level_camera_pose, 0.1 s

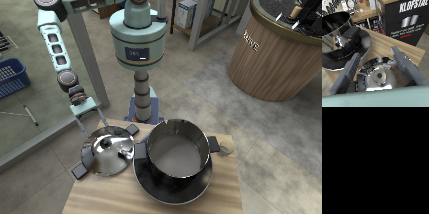R -221 596 325, 56 41 -73, -79 -1 -61, 69. Camera 815, 4 80 60, 100 -5 0
R445649331556541427421499439069

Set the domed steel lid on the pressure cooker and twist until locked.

R445650331556540427421499439069
